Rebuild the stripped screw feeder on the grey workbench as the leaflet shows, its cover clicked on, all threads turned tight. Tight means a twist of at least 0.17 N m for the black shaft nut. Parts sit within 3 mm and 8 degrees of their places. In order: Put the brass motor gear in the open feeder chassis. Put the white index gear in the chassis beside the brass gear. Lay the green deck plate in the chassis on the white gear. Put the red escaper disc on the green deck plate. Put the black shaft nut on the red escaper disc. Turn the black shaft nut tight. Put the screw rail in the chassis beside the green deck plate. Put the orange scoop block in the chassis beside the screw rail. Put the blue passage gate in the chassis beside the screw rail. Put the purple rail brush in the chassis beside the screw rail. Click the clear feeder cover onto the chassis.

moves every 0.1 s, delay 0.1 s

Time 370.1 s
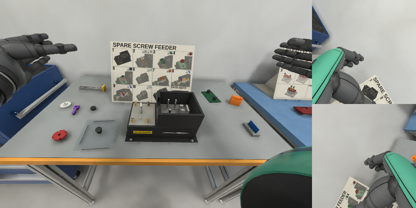C540 R587511329425494566564523574096t515488623i521606624m504606625r487607622l472604602e596593261 L440519326551494586586501449096t515512623i521394624m504394625r487393622l472396602e402586228 E478532

hold
E510509
E535531
E564556
E582573
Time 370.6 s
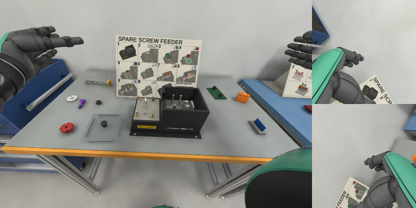C543 R594510323430494571569523569096t515488623i521606624m504606625r487607622l472604602e598591255 L447518330557494582582501443096t515512623i521394624m504394625r487393622l472396602e402584235 E482536

E579570
E554548
hold
hold
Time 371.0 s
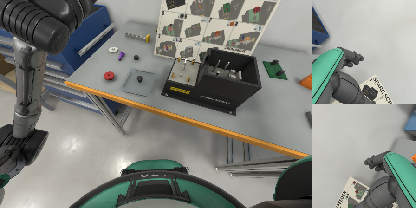C559 R618505295454494589586523546096t515488623i521606624m504606625r487607622l472604602e602586228 L480512345578494562562501422096t515512623i521394624m504394625r487393622l472396602e409579267 E499551

hold
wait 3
R500499500 L500499500
R500495499e500496503 L500495499e512505498
R500489498e499490505 L500488498e525506495
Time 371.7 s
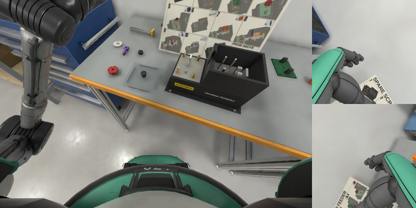C560 R619504293456494590587523544096t515488623i521606624m504606625r487607622l472604602e602585227 L482512346580494560561501420096t515512623i521394624m504394625r487393622l472396602e411579269 E500552

R500482498501500500500e497483505 L500480498501500500500e531500491
R500476498e499478504 L500475498e532493492
R500471498e503473505 L500471499e533488495
R499474500e502475503 L500475500e527486494
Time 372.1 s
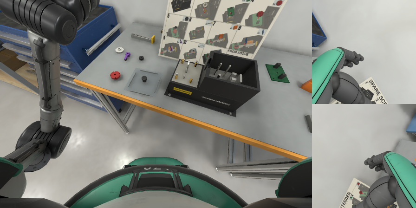C558 R619504296456493589587523545096t515488623i521606624m504606625r487607622l472604602e602584233 L482511348580494560560502420096t515512623i521394624m504394625r487393622l472396602e425585271 E500552

R500478501e499478502 L500479501e520484492
R500480501e497480501 L500481501e516484492
R500480500e497479501 L500480500e516483493
R500480500e497480502 L500480500e516483493
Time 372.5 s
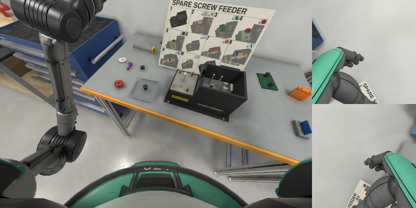C556 R619504299456493589587523544096t515488623i521606624m504606625r487607622l472604602e602585237 L482512352580494560560502420096t515512623i521394624m504394625r487393622l472396602e432589271 E500552

R500480500e497480502 L500480500e516482493
R499480501e498479502 L500480501e516482493
R499480501e497479502 L500481501e517482493
R500480501e497479503 L500481501499500500500e519482493
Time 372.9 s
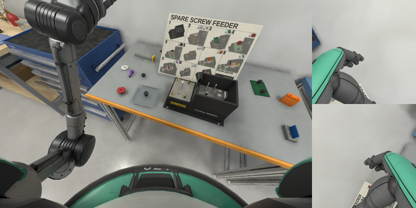C555 R619505302456493590587523544096t515488623i521606624m504606625r487607622l472604602e601587240 L482512354580494560560502420096t515512623i521394624m504394625r487393622l472396602e437591272 E500552

R500481501e496480504 L500482500e521482492
R500486501499500500500e492483504 L500487500e520484488
R500493501e492490504 L500494501e520491488
Re495496503 Le515497493
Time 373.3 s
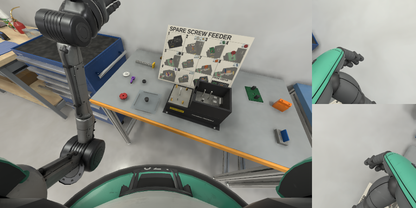C554 R619507305456493590587523544096t515488623i521606624m504606625r487607622l472604602e599589244 L482515357580494560560501420096t515512623i521394624m504394625r487393622l472396602e445593270 E500552

hold
hold
hold
hold
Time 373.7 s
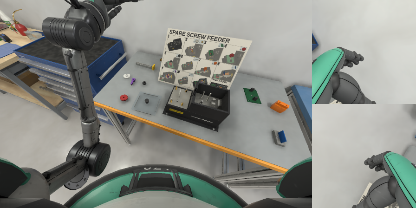C554 R619509305456494590587523544096t515488623i521606624m504606625r487607622l472604602e598589245 L482516357580494560560501420096t515512623i521394624m504394625r487393622l472396602e449594268 E500552

B500501497
B501504490
B503509480
R498498500 B505514469
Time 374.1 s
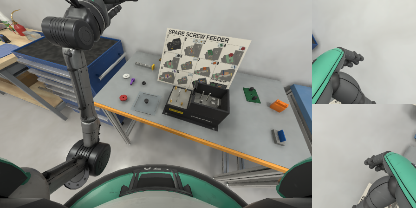C553 R619509305456494590587523544096t515488623i521606624m504606625r487607622l472604602e597589245 L482516357580494560560501420096t515512623i521394624m504394625r487393622l472396602e449594269 E500552

B507518459
B508522449
B510526441
B511529434
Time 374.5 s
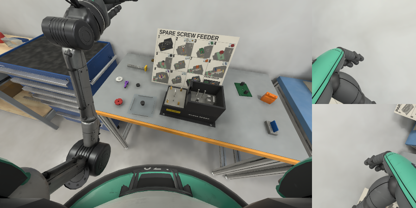C553 R619508305456494590587523544096t515488623i521606624m504606625r487607622l472604602e598589245 L482516357580494560560501420096t515512623i521394624m504394625r487393622l472396602e449594269 E500552

B512531428
B513533423
B514535419
B515536417
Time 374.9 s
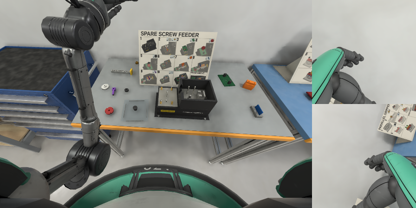C553 R619508305456494590587523544096t515488623i521606624m504606625r487607622l472604602e598589245 L482516357580494560560501420096t515512623i521394624m504394625r487393622l472396602e449594269 E500552

B515536417
B514535418
B513534420
B513533423
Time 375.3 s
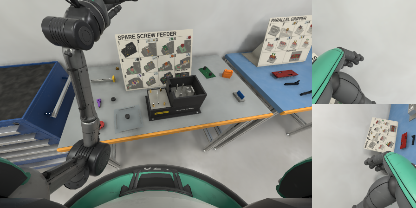C553 R619508305456494590587523544096t515488623i521606624m504606625r487607622l472604602e598589245 L482516357580494560560501420096t515512623i521394624m504394625r487393622l472396602e449594269 E500552

B512531428
B511528435
B510525442
B508521451
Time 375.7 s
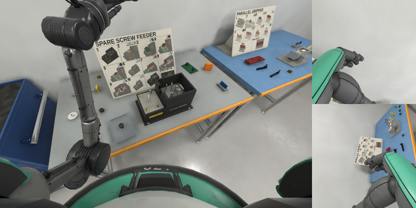C553 R619508305456494590587523544096t515488623i521606624m504606625r487607622l472604602e598589245 L482516357580494560560501420096t515512623i521394624m504394625r487393622l472396602e449594269 E500552

B506517460
B505513470
B503509480
hold
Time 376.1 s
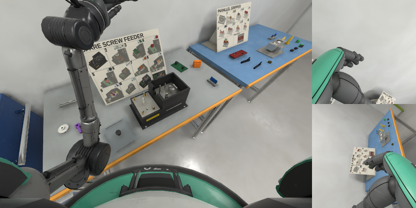C554 R619508305456494590587523544096t515488623i521606624m504606625r487607622l472604602e598589245 L482516357580494560560501420096t515512623i521394624m504394625r487393622l472396602e449594269 E500552

hold
hold
hold
hold
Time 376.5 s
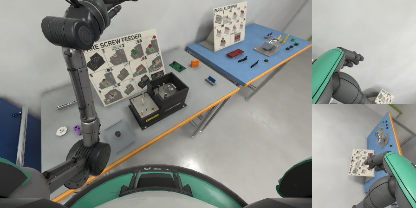C553 R619508305456494590587523544096t515488623i521606624m504606625r487607622l472604602e598589245 L482516357580494560560501420096t515512623i521394624m504394625r487393622l472396602e449594269 E500552

hold
hold
hold
hold
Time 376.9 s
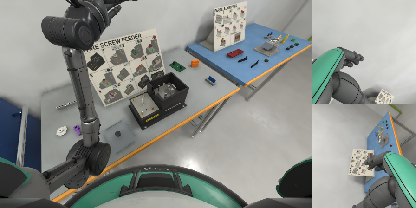C554 R619508305456494590587523544096t515488623i521606624m504606625r487607622l472604602e598589245 L482516357580494560560501420096t515512623i521394624m504394625r487393622l472396602e449594269 E500552

hold
Li498500500m500512501r500507501l500501501
Li496500500m500543488r500533498l502518507
Li495500500m502558464r502561474l505549500
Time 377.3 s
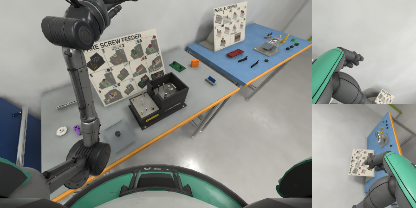C553 R619508305456494590587523544096t515488623i521606624m504606625r487607622l472604602e598589245 L482516357580494560560501420096t515512623i520394624m504401626r487398622l472397603e449594269 E500552

Lm502544455r502555453l507563474
Li498500500m502520465r504531452l505544454
Lr502507473l503515461
Lm500502493l501500482
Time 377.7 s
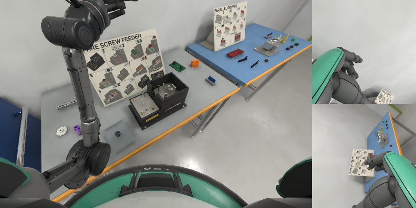C553 R619508305456494590587523544096t515488623i521606624m504606625r487607622l472604602e598589245 L482516357580494560560501420072t515512623i516396624m506456580r490460574l478463572e449594269 E500552

Lm500500496r500500494l501499493
Rm500499500
Ri498500500m500488501r500494501l500499500
Ri496500500m500457488r500467498l502482507
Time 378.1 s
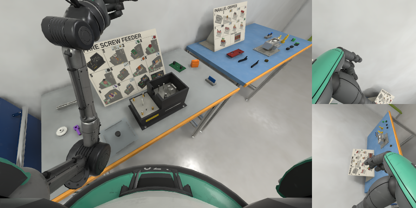C554 R619508305456494590587523544096t515488623i521606624m504603626r487606622l472604602e598589245 L482516357580494560560501420072t515512623i516395624m506456575r490460566l479461560e449594269 E500552

Ri495500500m502442464r502438474l505451500
Rm502456455r502445453l507438474
Ri498500500m502480465r503469452l505456455
Rl503484459
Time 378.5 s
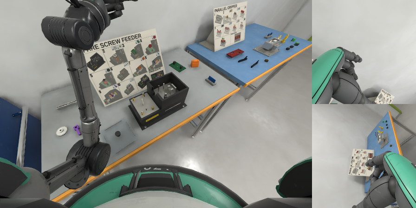C554 R619508305456494590587523544072t515488623i516604624m506546586r490542587l477544591e598589245 L482516357580494560560501420072t515512623i516395624m506456575r490460566l479461560e449594269 E500552

Rm500498493r500499491
Rm500500496
R499501502499499499500m500500497r501500498 L499499500499500501500t500495501i500504501
R498504505497498497500l500500498 L498497500498499503500t500490501i500510501e491495508
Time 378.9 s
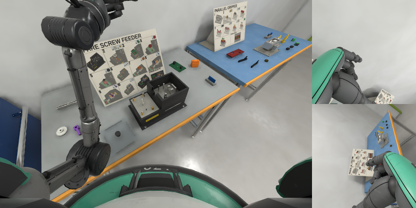C553 R619508305456494590587523544072t515488623i516605624m506544575r490540570l479539561e598589245 L482516357580494560560501420072t515512623i516395624m506456575r490460566l479461560e449594269 E500552

R497508510494495494500r500500498 L495494501497499507500t500488501i500511501e481490516
R495513515492493490500r500501497 L492493502495498511500t500489499i500513496e471483524
R493515519490491488500r500500498 L490493502492497514500t500489494i500513488e463476529
R493516520489491487500r500500499 L488494502491496516500t500488487i500514483e460470530
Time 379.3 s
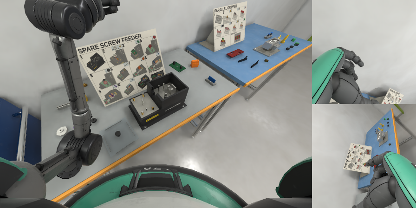C553 R617513310449507586585518549072t515488623i516605624m506543575r490540567l478539559e600588243 L480515358578507562562504422049t515498624i516411623m506456575r490460566l479461560e442591275 E500552

R493517521489491487500 L488494503491496517500t501489484i501511487e469469527
R493518521490491486500 L488494503491496518500t501491488i501510494e478469524
R492518521490491486500 L489493502491497518500t501489494i501509499e480466522
R492519520491491485500 L490494502491497518500t499496498i500501499m500500499e483467520
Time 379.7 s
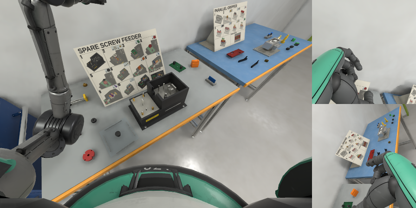C553 R614522320441533574580509559072t515488623i516605624m506543575r490540567l478539559e606584240 L474513359568537563565511425025t517482607i517428608m506456575r490460566l479461560e427575288 E500552

R492519520491491485500 L489495503491496517500t501487496i502509496m500500497r500499498l500500498
R492518519492492484500 L489495503491496517500t500499500i500502500m500501500r500499500l500500499
R493516518493494484500 L490494503491497517500t501499500m500500501
R493514516494496483500 L490494503491497518500t500502501i499499502r500500501l500500501
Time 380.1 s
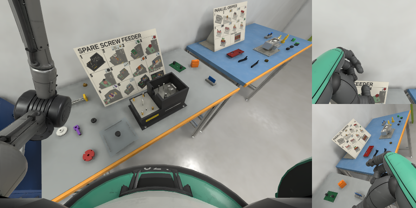C554 R611530326443552563574501567072t515488623i516605624m506543575r490540567l478539559e609580239 L470512360555558561565516426015t517475606i517433607m506457574r490460565l479461559e424565293 E500552

R493513514494498482500 L487495503492497518500t500492498i501509497m500500498r500500499l500500499
R493513513495499481500 L484495504493497518500t500499500i500499500m501500500r500501500l500500501
R492513513495499481500 L482496505495498519500
R492513513495498481500 L481496505496499519500m500500501r500500501
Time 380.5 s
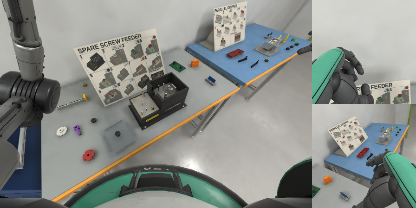C553 R608536332457571556570487570072t515488623i516605624m506543575r490540567l478539559e613576237 L463511362534576555563525426012t517473606i518434607m506457573r490460566l479461559e421554298 E500552

R492513513496498481500 L480496505497499519500
R492514514496498481500 L479496506497499519500
R492515514497498481500 L477497506497501519500
R492516514498498481500 L474497506498504517500
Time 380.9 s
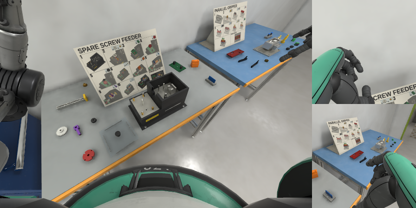C553 R606543338477584550563474573072t515488623i516606624m506543575r490540567l478539559e617570236 L454510364511585552555538425017t517475606i517431608m506457574r490460566l479461560e416546298 E500552

R491517514499497481500e508486496 L470498507499508516500e475495488
R490517514499496481500 L465498508500511514500e471499483
R490518515499496481500 L462501508500514513500
R491518515499496482500 L462505508499515513500
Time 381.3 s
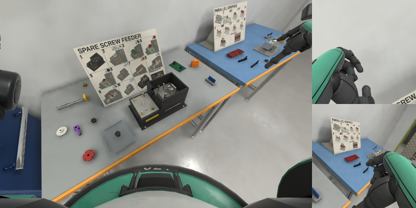C553 R603550344499588547550460577072t515488623i516606624m506543575r490540567l478539559e621564235 L440510367498587550535547419017t517475606i517431608m506457574r490460566l479461560e406544293 E500552

R492521516499493485500 L463511509499515513500
R492524519498489488500 L464515509499515512500e479513478
R492527521498485492500 L465521508498514511500e481514478
R491529523497483495500e504489505 L467528508496514510500
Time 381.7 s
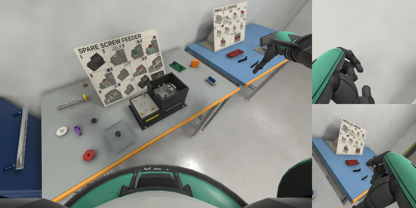C553 R600560352512588545531453583072t515488623i515606624m506543575r490540567l478539559e623558237 L425515371493587549507549413017t517475606i517431608m506457574r490460566l479461560e396548284 E500552

R490531524497482495500e504487507 L469535508495513508500
R490531524498482493500 L471542508493513505500
R489533524500483492500 L473549507491512504500
R488533524501484490500 L474551507490512504500
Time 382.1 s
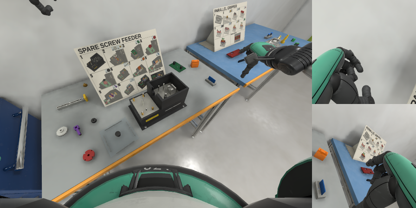C553 R597573362510589544505455589072t515488623i515606624m506543575r490540567l478539559e625553240 L412531374493590542485541410017t517475606i517431608m506457574r490460566l479461560e389553275 E500552

R489530522502486490500 L475552507490511504500
R491523517502489492500 L477553507491509504500
R494514511502493495500 L481554506492507504500
R497505505 L484554505493506504500
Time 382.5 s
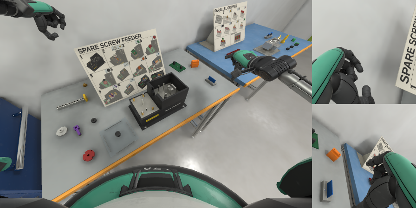C554 R593585370513587548483455587072t515488623i515606624m506543575r490540567l478539559e622559246 L402553376493595531470527409017t517475606i517431608m506457574r490460566l479461560e387556269 E500552

R499501501 L485555504494505504500
L486556504494505504500
L486556504494504504500
L486555504495504504500
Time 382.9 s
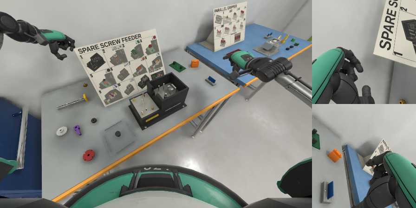C553 R593586371513586549482454587072t515488623i515606624m506543575r490540567l478539559e621560247 L395577378489597522461517409017t517475606i517431608m506457574r490460566l479461560e388561267 E500552

L486556504495504504500
L486556504494504504500
L487554504494504504500
L489549504496504504500
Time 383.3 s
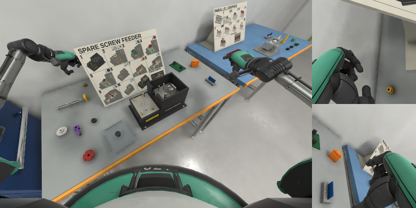C553 R593585371513586549482454587072t515488623i515606624m506543575r490540567l478539559e621560247 L389600379485598515455507411017t517475606i517431608m506457574r490460566l479461560e391565269 E500552

L492540503497503503500
L496529501
L498516500
hold
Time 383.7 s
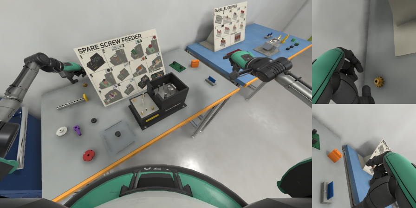C554 R593586371513586549482454587072t515488623i515606624m506543575r490540567l478539559e621560247 L386616380483598511452502412017t517475606i517431608m506457574r490460566l479461560e396567273 E500552

hold
hold
L500500500
L500502501
L499506503
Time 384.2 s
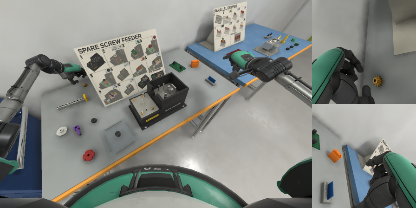C553 R593585371513586549482454587072t515488623i515606624m506543575r490540567l478539559e621560247 L386617380483598512452502412017t517475606i517431608m506457574r490460566l479461560e396568273 E500552

L498511504
L499517503
L499521502
L500522500
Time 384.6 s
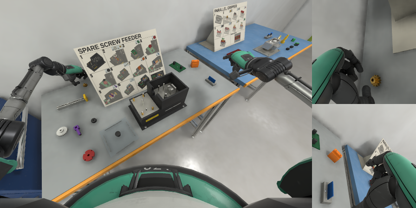C553 R593585371513586549482454587072t515488623i515606624m506543575r490540567l478539559e621560247 L386621381483598512452502412017t517475606i517431608m506457574r490460566l478461560e398568275 E500552

L500519500
L500514500
L500508500
hold
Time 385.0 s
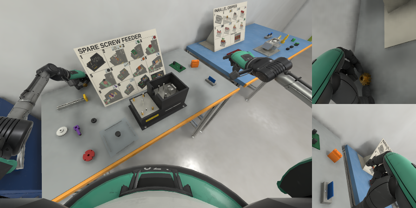C553 R593585371513586549482454587072t515488623i515606624m506543575r490540567l478539559e621560247 L386629381483598512452502412017t517475606i517431608m506457574r490460566l479461560e401570276 E500552

hold
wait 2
Lt500498500i500502500
Lt501495500i501505500
hold
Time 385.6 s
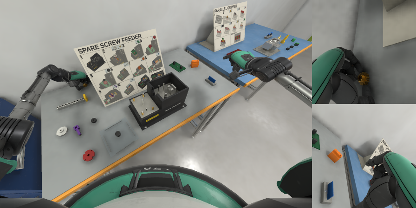C553 R593585371513586549482454587072t515488623i515606624m506543575r490540567l478539559e621560247 L386630381483598512452502412014t517474606i517433608m506457574r490460566l479461560e401570276 E500552

Li500505500
Li500505500
Lt500499500i501505500
Lt499498500i500501500
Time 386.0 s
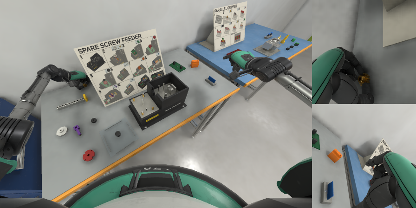C553 R593585371513586549482454587072t515488623i515606624m506543575r490540567l478539559e621560247 L386630381483598512452502412008t518471606i518438608m506457574r490460566l479461560e401570276 E500552

Lt499500499i500502499r500500499l500500499
Lt500497498i500503497m500500498r500500497l500500498
Lt501496498i501506497m500500497l501500497
L500499500m500500497r500500497
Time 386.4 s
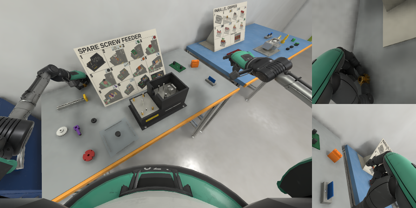C553 R593585371513586549482454587072t515488623i515606624m506543575r490540567l478539559e621560247 L385630381483598512452502412007t517470606i518438607m506457573r490460565l478461559e401570276 E500552

L500496500t501495498i501507498m500500497r500500497l501499497
L500492499t500494498m500500497r500500497
L503486493500501500500t500494497m500500497r500500497l500500498
L507481484500503500500m500500497r500500497l500500498
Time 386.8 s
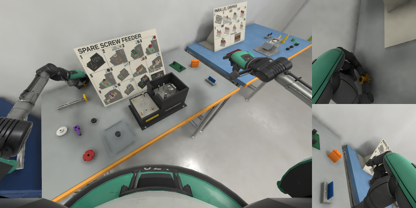C553 R593586371513586549482454587072t515488623i515606624m506543575r490540567l478539559e621560247 L386628381483598512452502412007t518470607i518439608m506457569r490460561l479460555e400570276 E500552

R500499499 L513478471500505500500
L517477461500506500500m500500497r500499497l500499498
L520477455499508500500
L522477453499508499500
